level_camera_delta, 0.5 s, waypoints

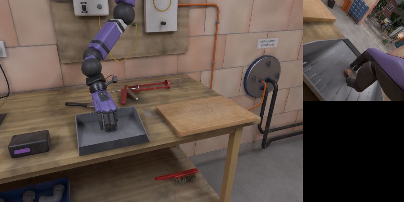R -163 422 744, -1 100 0, 54 0 -84, 30, tips 14 23 122, 21 69 124, 4 67 123, -12 66 120, -28 66 108. Base. Camera 1294, -1 40 92, 100 1 0

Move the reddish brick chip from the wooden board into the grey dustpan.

R499447494500500500526t501489500i500514499m500516500r500516500l501518498 B500500500
